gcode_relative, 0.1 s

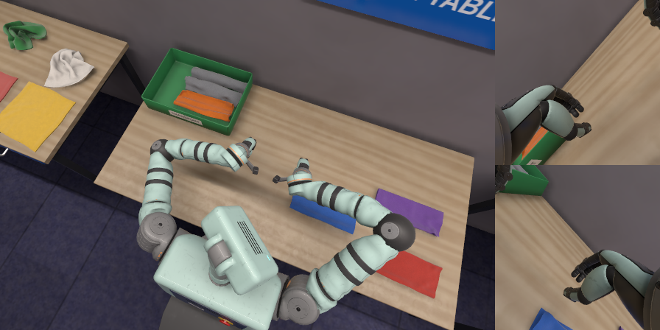R 516 -107 127, 5 -1 -100, 100 -1 5, 21, tips 13 23 104, 17 57 105, 3 56 105. L 519 96 127, 5 0 -100, -100 0 -5, 22, tips 13 -22 104, 18 -57 105, 3 -57 105. Base. Camera 131 -57 1122, 31 13 -94, 39 -92 0

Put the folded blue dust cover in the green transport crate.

T1 G91 G1 X0.0 Y0.0 Z0.0 A0.0 B0.0 C0.0 S21.6
T2 G91 G1 X0.0 Y0.0 Z0.0 A0.0 B0.0 C0.0 S21.7
M100 (base) -3.2 -29.8 0.0
